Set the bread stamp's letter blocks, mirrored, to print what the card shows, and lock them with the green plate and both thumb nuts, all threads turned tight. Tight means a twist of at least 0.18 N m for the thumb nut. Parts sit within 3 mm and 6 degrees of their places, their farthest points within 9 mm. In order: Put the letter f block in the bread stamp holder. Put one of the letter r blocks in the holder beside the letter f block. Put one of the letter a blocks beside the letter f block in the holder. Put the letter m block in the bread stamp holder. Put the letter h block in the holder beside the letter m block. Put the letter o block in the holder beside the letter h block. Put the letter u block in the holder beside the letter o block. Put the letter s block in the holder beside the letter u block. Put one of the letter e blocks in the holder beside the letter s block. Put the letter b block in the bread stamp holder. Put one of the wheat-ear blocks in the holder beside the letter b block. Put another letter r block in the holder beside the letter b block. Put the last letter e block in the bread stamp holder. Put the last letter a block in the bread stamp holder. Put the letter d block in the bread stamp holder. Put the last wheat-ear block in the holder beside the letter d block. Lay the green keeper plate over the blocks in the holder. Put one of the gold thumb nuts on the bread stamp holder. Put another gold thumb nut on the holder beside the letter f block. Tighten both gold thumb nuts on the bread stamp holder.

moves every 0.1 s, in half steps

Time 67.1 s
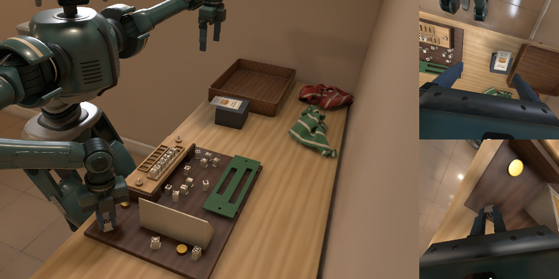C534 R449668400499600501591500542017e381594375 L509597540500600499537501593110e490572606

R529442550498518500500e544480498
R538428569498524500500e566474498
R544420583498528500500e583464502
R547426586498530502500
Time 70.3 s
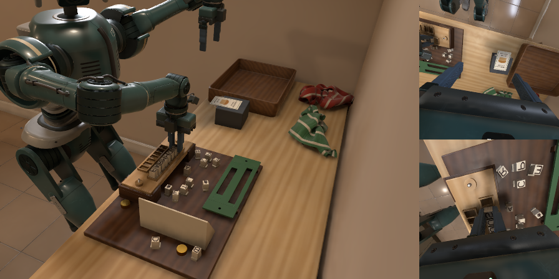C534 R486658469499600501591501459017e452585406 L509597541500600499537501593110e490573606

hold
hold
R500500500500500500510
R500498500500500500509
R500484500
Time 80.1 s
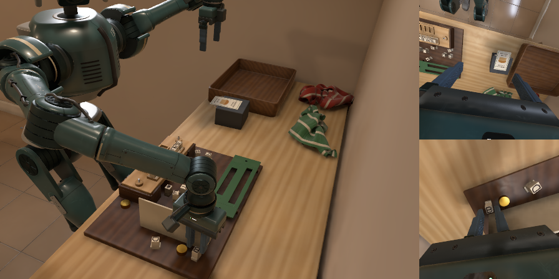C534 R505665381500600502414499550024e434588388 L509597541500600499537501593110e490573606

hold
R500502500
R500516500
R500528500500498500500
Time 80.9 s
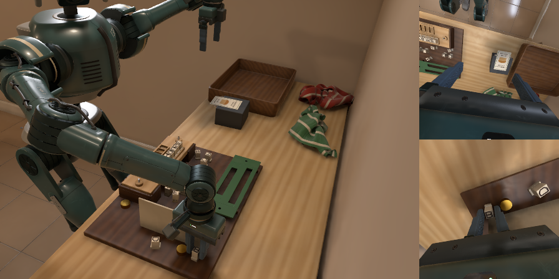C534 R505670381500600502413499549024e435591389 L509597541500600499537501593110e490573606

R500500500500500498476
hold
hold
hold
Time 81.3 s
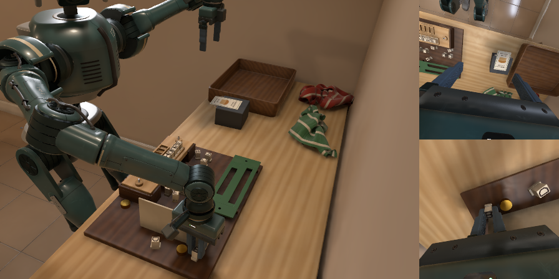C534 R505670381501600502413500549015e435591388 L509597541500600499537501593110e490573606

hold
hold
R500482500
R500462500
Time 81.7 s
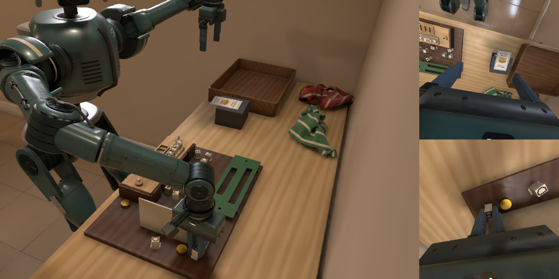C534 R505668381501600502413500550015e434590388 L509597541500600500537501593110e490573606

R500442500
R500426502
R498418502500496500500
R497418505500490500500
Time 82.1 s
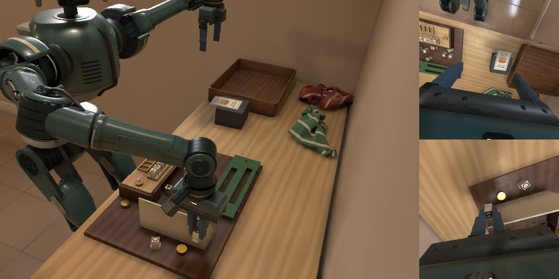C534 R505652381501600502412500547015e432583387 L509597541500600499537501593110e490573606

R492424515500470502500
R486434528500448502500
R479458537500430500500
R476482542500418498500
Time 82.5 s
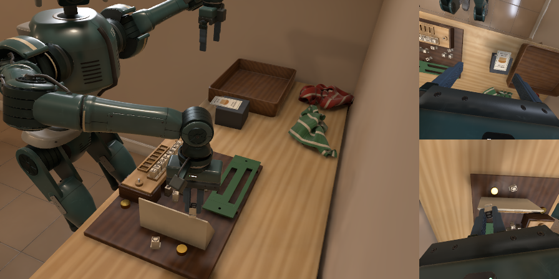C534 R501640388501600502400501506015e427577386 L509597541500600499537501593110e490573606

R476496544500410498500e480492491
R476500546500408500500
R477500548500408500500
R477500548500410498500
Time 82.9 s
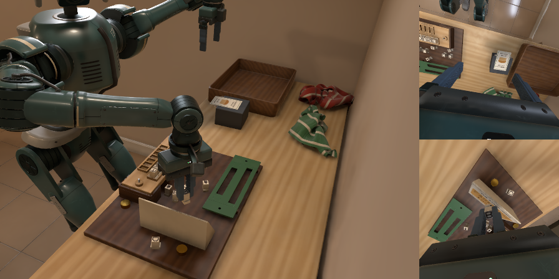C534 R496639398502600502419502441015e423576384 L509597541500600499537501593110e490573606

R474500546502412498500
R474500546502410500500
R476500546500410500500
R476500546500410500500e496498499
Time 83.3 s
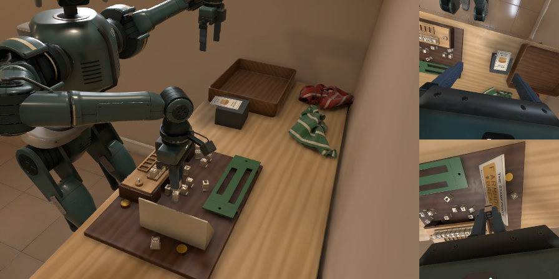C534 R491639408502600503474504403015e420577382 L509597541500600499537501593110e490573606

R474500546502408500500e496498499
R474500546502410500500e498504498
R474500546502410500500e498504498
R474500546502408500500e500500500
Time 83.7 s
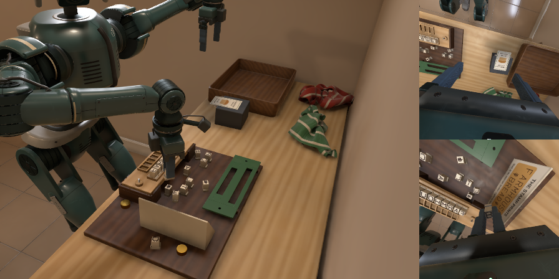C534 R486640417500600505533504406015e419578382 L509597541500600500537501593110e490573606

R475500548502408502500
R476500546502410502500
R474500546502410502500
R474500546502410500500
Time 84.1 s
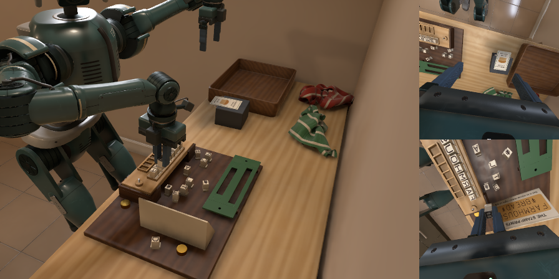C534 R479639429497600505590505457015e421578382 L509597541500600500537501593110e490573606

R474500546502410500500
R476500544502410502500e515494508
R474500544500410502500
R474500546500408502500
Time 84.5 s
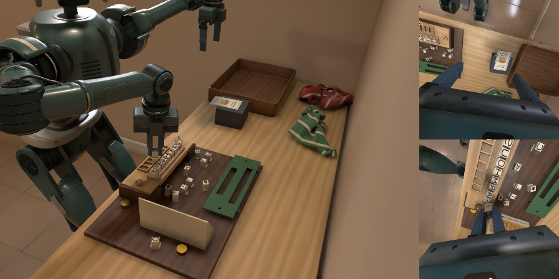C534 R474639438494600503597505523015e424578384 L509597541500600499537501593110e490573606

R474500546500410502500
R476504544500410502500
R476520542500412502500
R479536539500420502500e528514512
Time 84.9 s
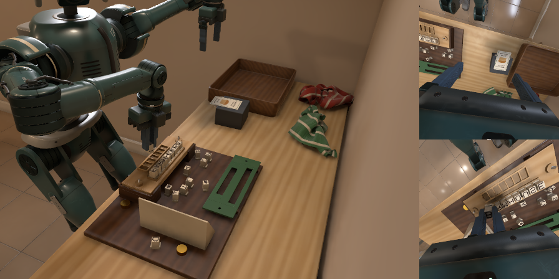C534 R468642448493600498562506578015e430580387 L509597541500600500537501593110e490573606

R484544531500440502500e526516512
R489540520500462500500e517516508
R495522509502482500500
R498506502500494500500
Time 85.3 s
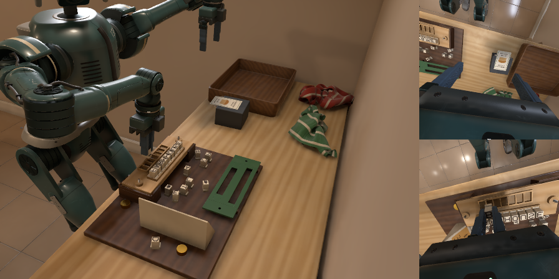C534 R467649452493600497540505591015e434583389 L509597541500600499537501593110e490573606

hold
hold
R500518498
R500534498
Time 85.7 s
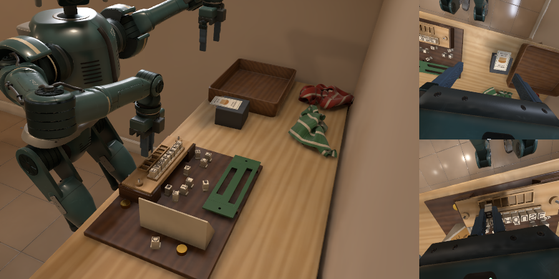C534 R466652451493600496540506591015e435583389 L509597541500600499537501593110e490573606

R500534500
R500524500
R502514502
R504508501
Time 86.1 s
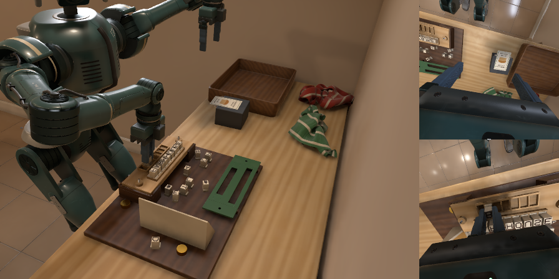C534 R467656452493600496540506591015e435587389 L509597541500600499537501593110e490573606

R502504502502500498500
R500506500505500493500
R500508500507500491500
R498508498505500491500
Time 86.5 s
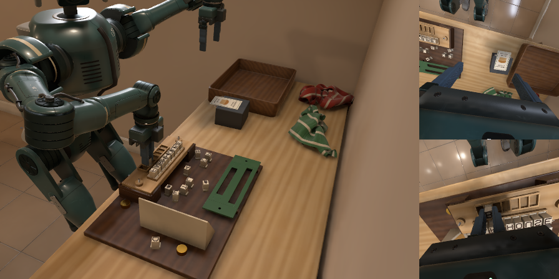C534 R467658451498600499540501591015e433588388 L509597541500600499537501593110e490573606

R498506500503500495500
hold
R500500500
hold
R500500500500500500510
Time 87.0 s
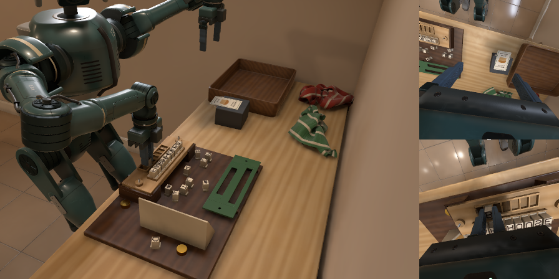C534 R467658451499600500541500591015e432588387 L509597541500600499537501593110e490573606

R500500500500500500509
R500498500500500500510
R500484500
R502470500
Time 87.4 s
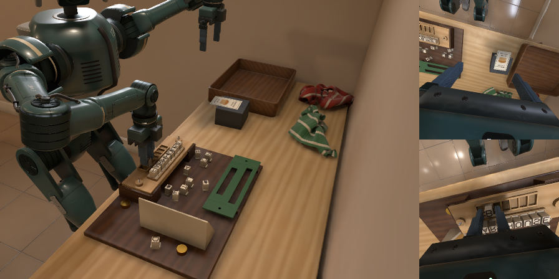C534 R467656451499600501541500591026e432588387 L509597541500600499537501593110e490573606

R514470496500494500500
R531478493500488500500
R559486487500478500500
R582496482500470500500
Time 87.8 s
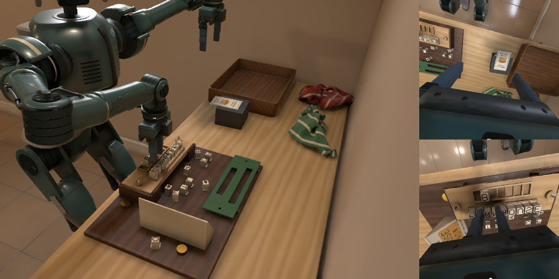C534 R476651449499600501529499596026e433586388 L509597541500600499537501593110e490573606

R594500478500466500500e536500527
R598502478500464500500
R600504478500462500500
R598514478500462500500
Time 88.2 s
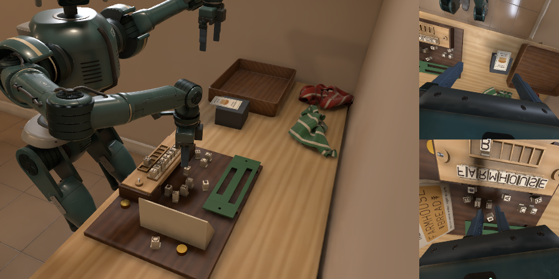C534 R497652444498600502502498600026e441587394 L509597541500600500537501593110e490573606

R586538481500468498500
R571558486500474498500
R543558490500484498500
R518546495500492498500
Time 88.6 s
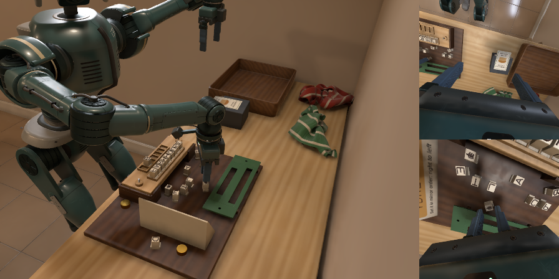C534 R510663442499600502486498599026e449594401 L509597541500600500537501593110e490573606

R504526499
R502510500
hold
hold
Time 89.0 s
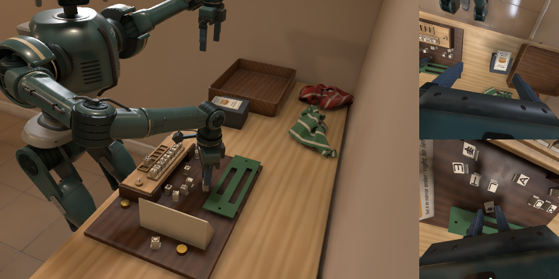C534 R510665441499600502485498599026e449595402 L509597541500600499537501593110e490573606

R498518500
R498532500
R500530500
R502516500
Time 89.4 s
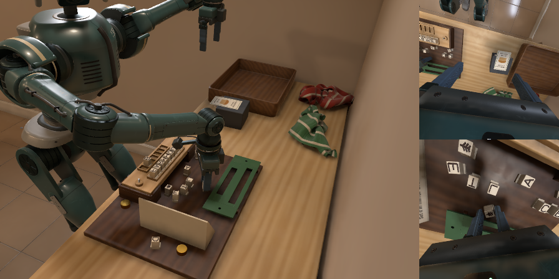C534 R510671441499600501485498599026e449598402 L509597541500600499537501593110e490573606

R500506500
hold
R500500500498500500474
R500500500
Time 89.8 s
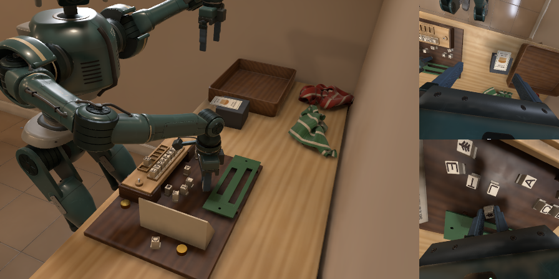C534 R510671442499600501485499599019e450598402 L509597541500600499537501593110e490573606

R500500500500500500500
hold
hold
hold
R490482501500512500500
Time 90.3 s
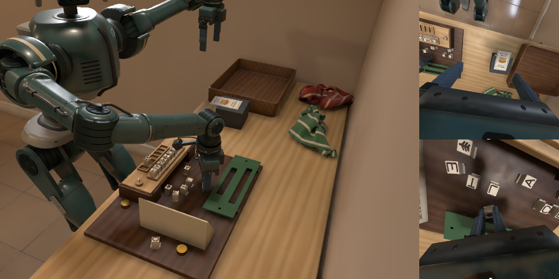C534 R510671441499600501485499599017e450598402 L509597541500600499537501593110e490573606

R478462503500528500500
R462440503498550502500e481460479 Le500500500
R448426503499570504500e472450472
R440422507499582504500e465452469
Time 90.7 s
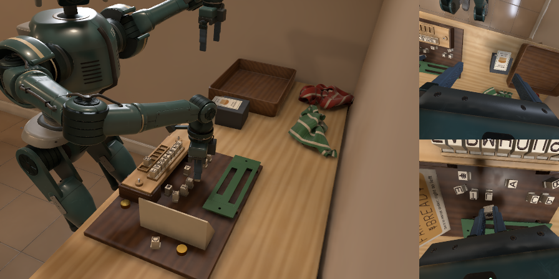C534 R503659442498600500520500598017e445591398 L509597541500600499537501593110e490572606

R436426507501586504500e463456471
R434450507501588504500
R434474507501586504500
R434490507501586504500
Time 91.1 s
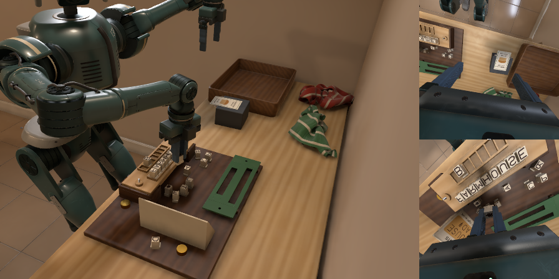C534 R489648444496600502575502566017e438584392 L509597541500600499537501593110e490573606

R434498507503588504500
R436500507503588504500e462490477
R438500507503588504500e463488479
R440502507502584502500e463492481
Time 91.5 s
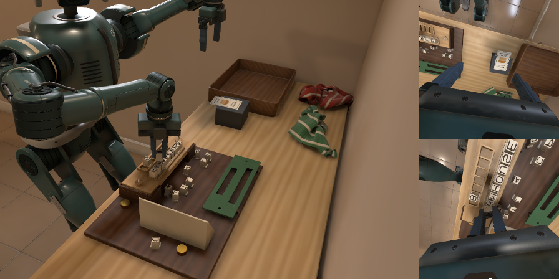C534 R474647446496600506600504506017e429582386 L509597541500600499537501593110e490573606

R444504506502578502500
R456508506502560502500
R474512504500538502500
R488510502500518502500
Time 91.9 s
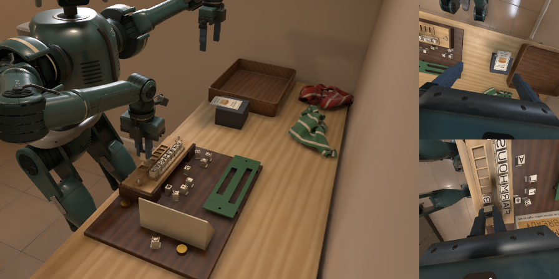C534 R465649447498600508592505462017e423582383 L509597541500600499537501593110e490573606

hold
R500500500500500500500
hold
R500502500
R500516500
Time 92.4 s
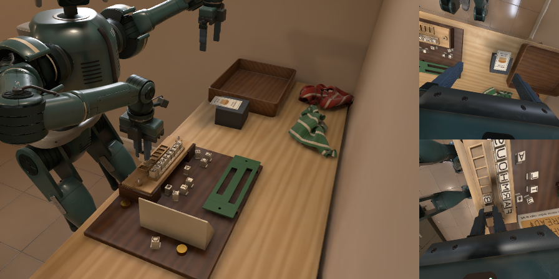C534 R465650447498600508591505460017e423582383 L509597541500600499537501593110e490573606

R500532502
R500534502
R500524500
R499514496
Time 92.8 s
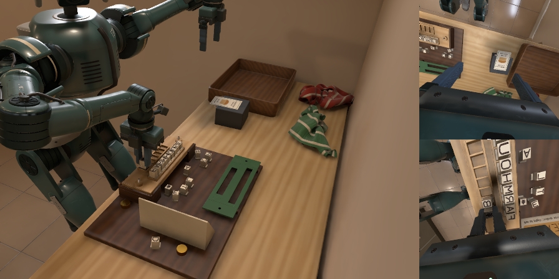C534 R465656447497600508591506460017e425586383 L509597541500600499537501593110e490573606

R503506493
R502504498498500498500
R500506500493500497500
R500508500490500497500
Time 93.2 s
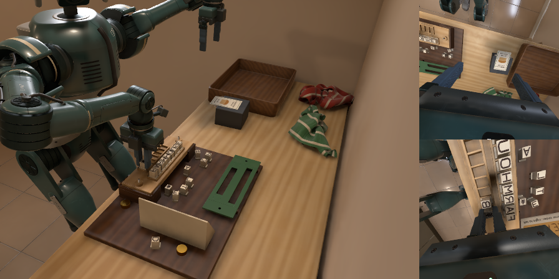C534 R465658446499600505591503459017e425586383 L509597541500600499537501593110e490573606

R500508502490500497500
R500506502494500499500
hold
hold
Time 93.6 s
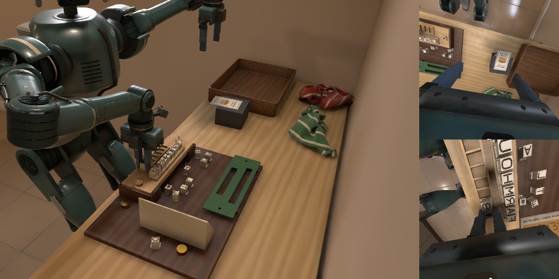C534 R465658447499600501591501459017e428586385 L509597541500600499537501593110e490573606

R500500500500500500510
R500498500500500500509
R500484500
R500470500e494478499
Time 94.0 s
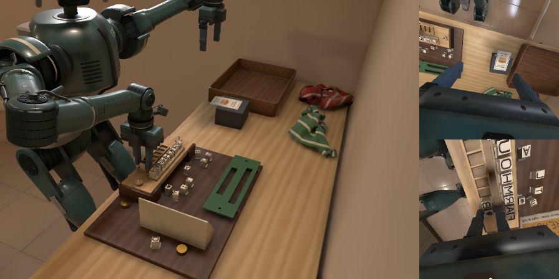C534 R465656447499600501591501459026e427585384 L509597541500600499537501593110e490573606

R503468504500502500500
R509476509500508500500
R532488526500524500500
R555496545500542500500
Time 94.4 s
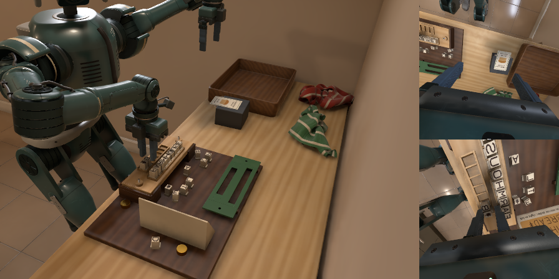C534 R470652451499600501585501448026e430581387 L509597540500600500537500593110e490573606

R576500562500558500500
R587500572500568500500e585494573
R589500574500572500500e580498579
R592500576500574500500e573500584
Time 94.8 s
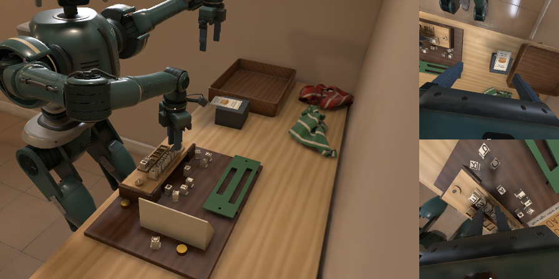C534 R488652466498600501549501413026e448581402 L509597541500600500537500593110e490573606

R589502574500572498500
R583504569500564498500
R562522552502548498500
R539540531502530498500
